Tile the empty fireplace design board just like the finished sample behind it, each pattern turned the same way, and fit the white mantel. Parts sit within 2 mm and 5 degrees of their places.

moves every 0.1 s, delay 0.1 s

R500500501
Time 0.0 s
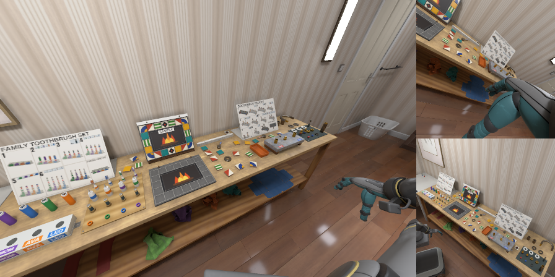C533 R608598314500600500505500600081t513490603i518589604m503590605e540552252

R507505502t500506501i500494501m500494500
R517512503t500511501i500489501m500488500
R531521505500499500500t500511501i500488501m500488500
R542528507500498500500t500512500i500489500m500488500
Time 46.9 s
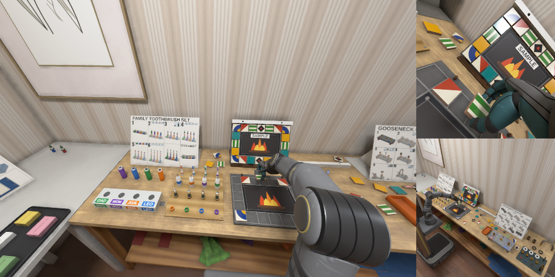C534 R563638372500600501506499600039t513514605i518565605m504565605e546556278

R495512502
Rt501517497
hold
hold
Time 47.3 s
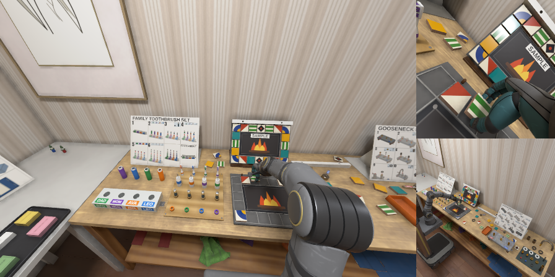C534 R560642373500600501507499600039t513513604i518565605m504565605e547556280

R502503499
R502507498501501499500
R502509498
R501509499
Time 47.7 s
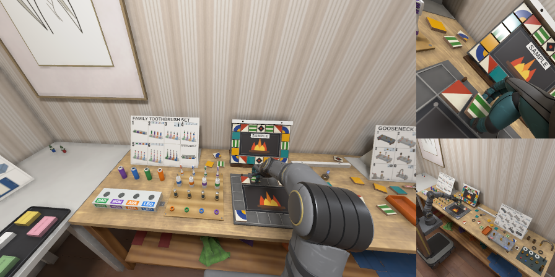C534 R561644373501600502507498600039t513513604i518565605m504565605e547556280

R501508500
R501506500
R501504500
R501503500t502513498i499492499m500495499
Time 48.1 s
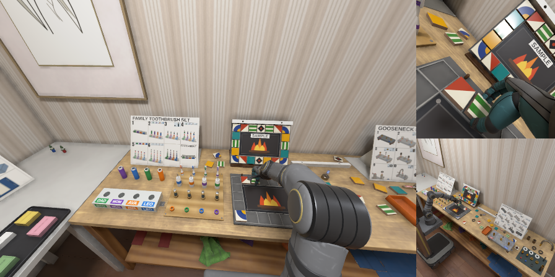C534 R561646372501600502507498600039t513513604i518565605m504565605e547557281

Rt500504500i500497500m500498500
R500502500t500499500i500501500m500501500
Rt499499500i500501500
Rt500499500i500502500m500502500
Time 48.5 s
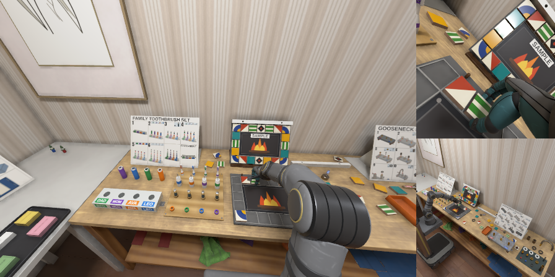C534 R561647372501600502507498600042t513512605i518566606m504566606e548557282

Rt500498500i500502500m500503500
Rt500494500i500506500m500506500
Ri500505500
Rt500497500m500503500
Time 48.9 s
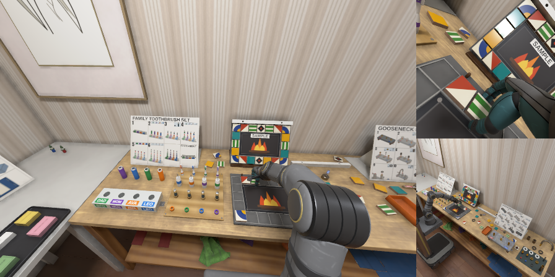C534 R561647372501600502507498600052t513507605i518571606m504571606e548557282

R501494501
R501483502500498499500
R501475505500493496500
R501473510499487493500
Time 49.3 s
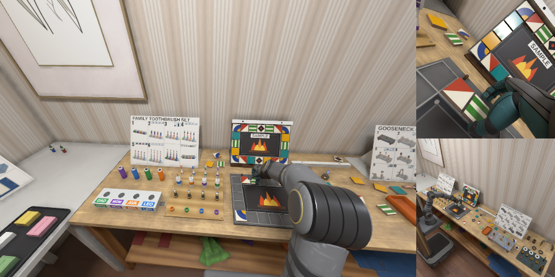C534 R561643373503600502505498600053t513506605i518572606m504572606e547556280

R502474515500483491500
R503477518500480490500
R503479520501480489500
R503482519502481490500
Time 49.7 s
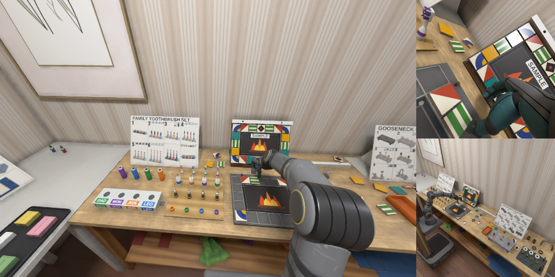C534 R562635378512599503485498599053t513506605i518572606m504572606e548557281

R502484518502484492500
R503486515502488494500
R502490512502492496500
R502494506
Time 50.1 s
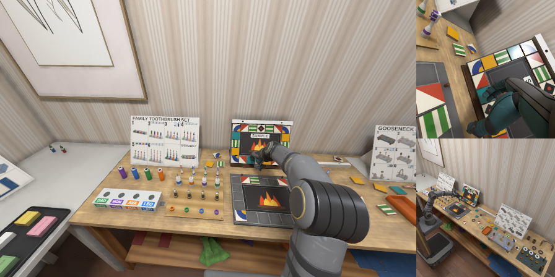C534 R563629385521597509466499594053t513506605i518572606m504572606e550559284

hold
hold
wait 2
B501507499
B502520499
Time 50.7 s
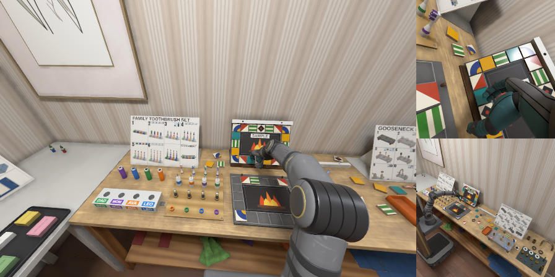C534 R563629385522597510465498594053t513506605i518572606m504572606e550559284

R498500501 B504535499
B506548499
B507556499
B508558499
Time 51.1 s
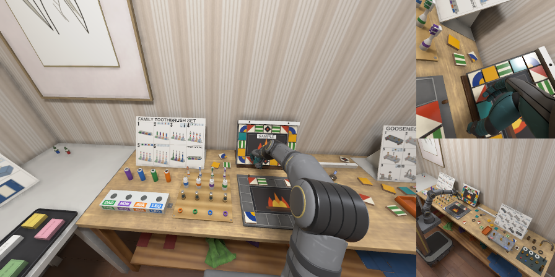C534 R558629388521597510465498594053t513506605i518572606m504572606e541559287

B507555499
B506548499
B505537499
B503523499
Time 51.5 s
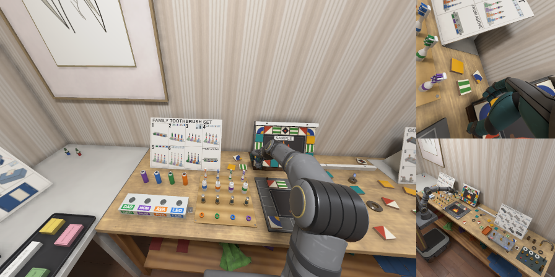C534 R557630385522597510466498594053t513506605i518572606m504572606e542560285

hold
hold
hold
hold
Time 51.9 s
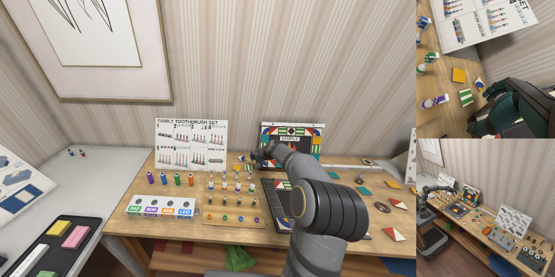C534 R565629387522597510465498594053t513506605i518572606m504572606e551559286

hold
hold
R497502511
R493505524
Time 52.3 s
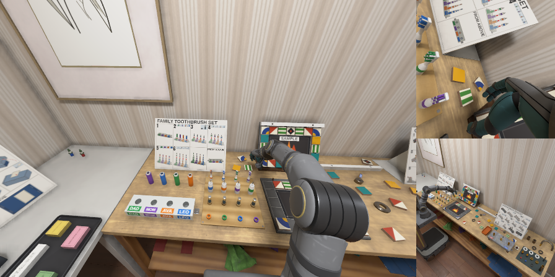C534 R564630388522597510465498594053t513506605i518572606m504572606e550560286

R489509539
R486511548
R485513554
R484514555
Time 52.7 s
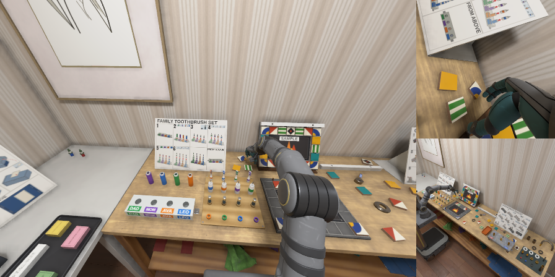C534 R559633403521597509465499594053t513506605i518572606m504572606e550569300

R485517551
R487519543
R491520529501499499500
R496518516
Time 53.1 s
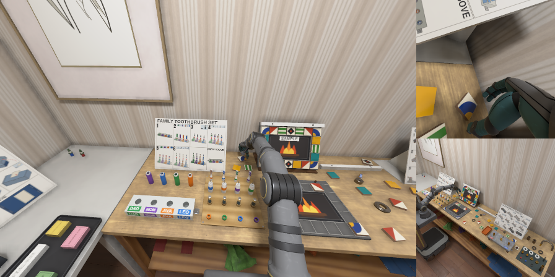C534 R555639417522597509465499594053t513506605i518572606m504572606e548581311

R499512507
hold
hold
hold
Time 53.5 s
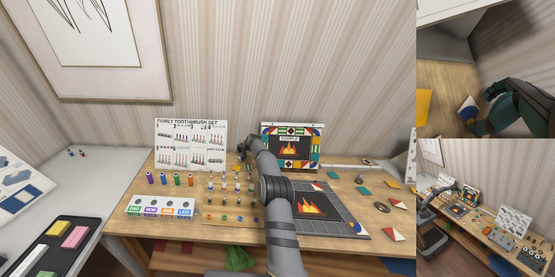C534 R554643420522597510465498594053t513506605i518572606m504572606e548588315

hold
R500505500
R500511499
R500516499
R500516500
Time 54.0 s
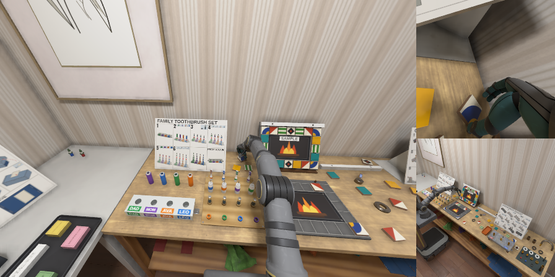C534 R554646420522597510465498594053t513506605i518572606m504572606e548588315

R500513500
R500510500t500503500i500498500m500497500
R501506500t500505500i500492500m500495500
R501503500i500491500m500495500
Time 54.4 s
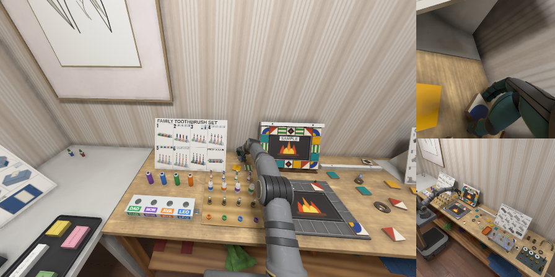C534 R554650420522597510465498594049t513508605i518570606m504570606e548590315

R501501500t500504500i500495500m500494500
Rt500504500i500496500m500494500
Rm500499499
Rt500510499i500493499m500498499
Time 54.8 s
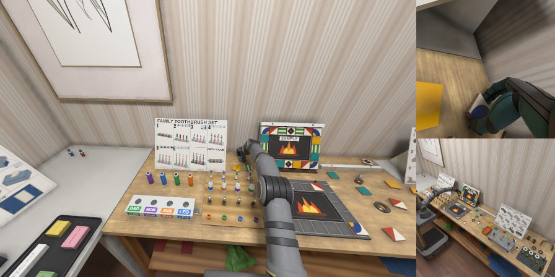C534 R554650420522597510465498594042t513511605i518565606m504565606e548590315

Rt501517497i499489497m500497498
R500498500t501518497i499488498m500495499
R500485500t501518497i499486498m500493499
R500469499500501501500i500486498
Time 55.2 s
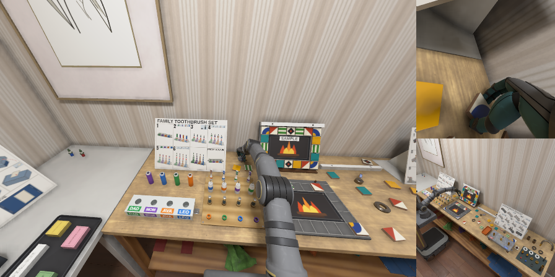C534 R554649420522597510465498594039t513513605i517564606m504565605e548589315

R501452496500505501500i500486497
R501443490500510500500i500487497
R502441478500514500500
R503447464500516500500t501517497i500489498m500495499
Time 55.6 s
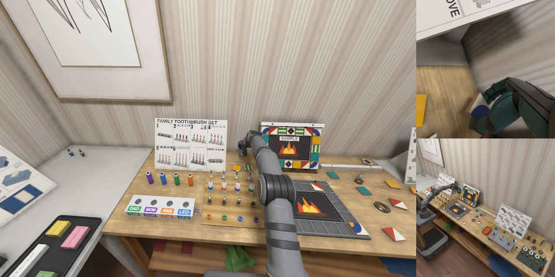C534 R554631417523597508474498596039t513512605i518563606m504564605e545581311

R506464449500517500500t501516497
R509480439500517500500
R515493435499517500500m500496499
R522498435499517500500
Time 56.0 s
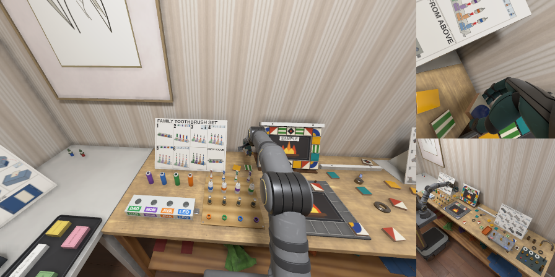C534 R557622398524597504494497600039t513512605i518563606m504564605e540563293

R531501438499513500500
R538504442499509500500
R541514449499505500500
R539526456
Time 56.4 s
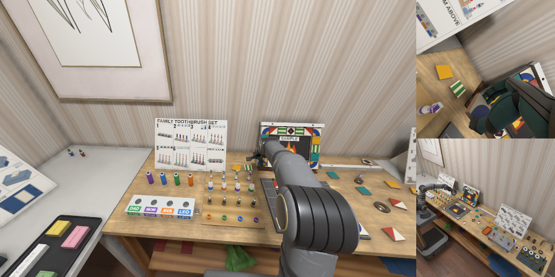C534 R569623377524597501507497600039t513512604i518563606m504564605e541555278

R529539468
R519546479
R510543490
R505535496
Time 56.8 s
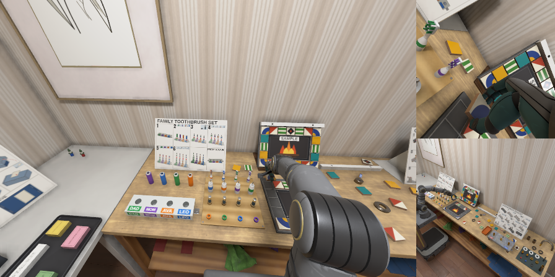C534 R577638368524597500508498600039t513512604i518563606m504564605e544555277

R502521499
hold
hold
hold
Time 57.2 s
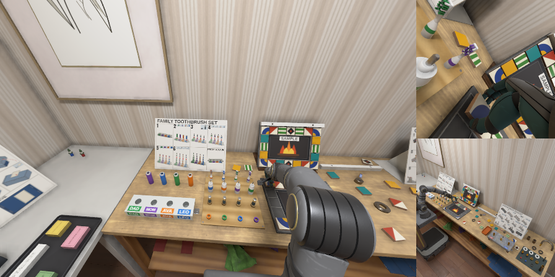C534 R577643368524597500508498600039t513512604i518563606m504564605e544556279

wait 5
R500503502
R501506503500501500500
R501509502
R501510501t502516498i499489498
R500508500
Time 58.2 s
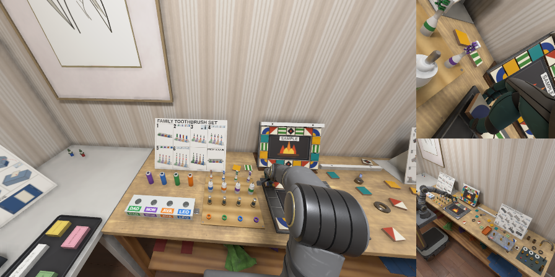C534 R577646368524597500508498600039t513512604i518563606m504564605e544557281

R500506500
R500504500
R500503500t501512498i500492498m500497499
Rt500504500i500497500m500499500
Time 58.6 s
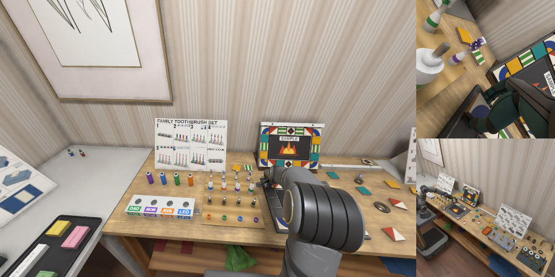C534 R577647368524597500508498600039t513512605i518563606m504564605e544557282

R500501500t500499500i500501500m500501500
Rt500499500i500501500m500501500
Rt500498500i500502500m500502500
Rt500498500i500502500m500503500
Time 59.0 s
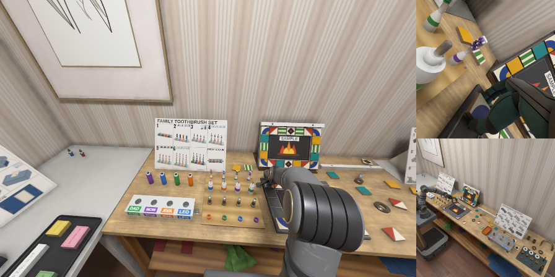C534 R577648368524597500508498600043t513510605i518565606m504566605e544557282

Rt500495500i500507500m500506500
R501500501t500496500
Rt500498500
hold
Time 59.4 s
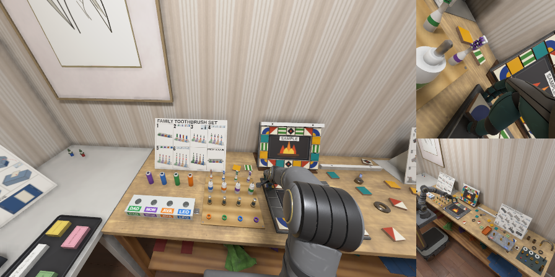C534 R577648369524597500508498600053t513506605i518572606m504571605e544557282

R500498500
R500486500
R499472501500500501500
R497456506500501503500
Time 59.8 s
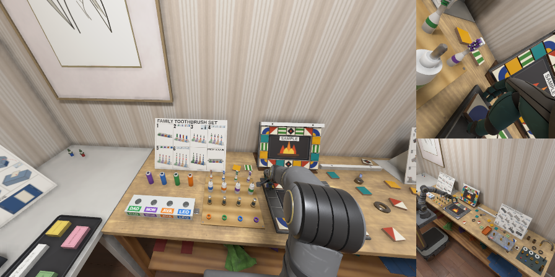C534 R577644369524597500508498600053t513506605i518572606m504572605e544556280

R495447512500501505500
R488447524500500507500
R481455536500500508500
R474471547501500508500
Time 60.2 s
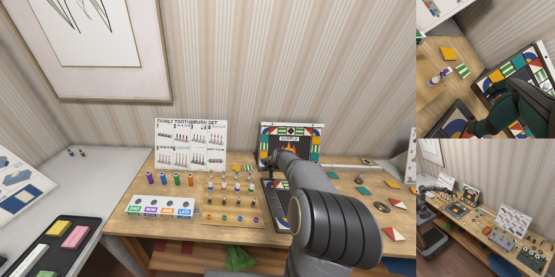C534 R573626376517599500509499600053t513506605i518572606m504572605e544556279

R471489553501500508500
R470509552501500508500
R474526548501500509500
R481539536501501508500
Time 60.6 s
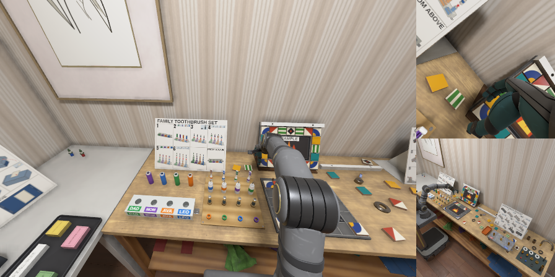C534 R563626394507600500509499600053t513506605i518572606m504572605e543563293

R489546523501501507500
R494542511
R498532504501500502500
R500519501
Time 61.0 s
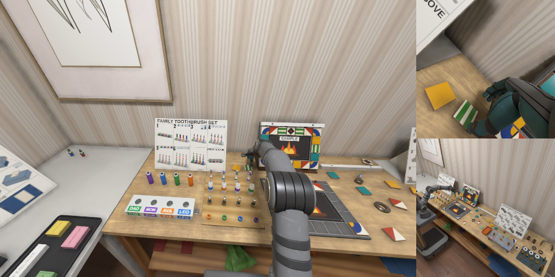C534 R559641400501600501510499599053t513506605i518572606m504572605e544569300

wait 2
R500500500
hold
R500500500
R500505499
